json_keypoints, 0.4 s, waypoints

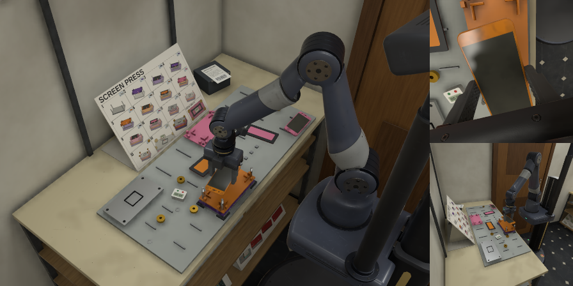R 415 132 127, 0 1 -100, -98 -17 0, 64. Base. Camera -94 852 1153, 42 -57 -71, -80 -60 -1
{"arm": {"points": [415.0, 131.1, 247.3, 456.6, 139.3, 127.3, 373.5, 124.7, 127.2]}, "base": [0.0, 0.0, 0.000]}

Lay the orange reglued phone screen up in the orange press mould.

{"arm": {"points": [414.3, 109.4, 211.4, 452.3, 109.6, 91.5, 377.0, 109.6, 91.3]}, "base": [0.2, 0.4, 0.000]}
